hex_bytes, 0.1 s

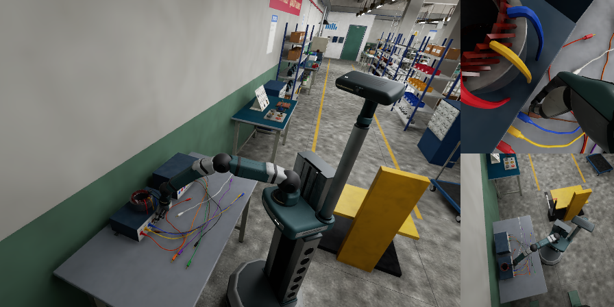R -341 1051 949, -41 75 -52, 28 65 71, 0, tips 15 42 124, 16 54 125, 6 44 68. Base. Camera 1108, 4 51 86, 100 -8 0

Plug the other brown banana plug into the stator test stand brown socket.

7DC8097F28118037C8FE77FE79080E7F786680C8007FA81C800800800
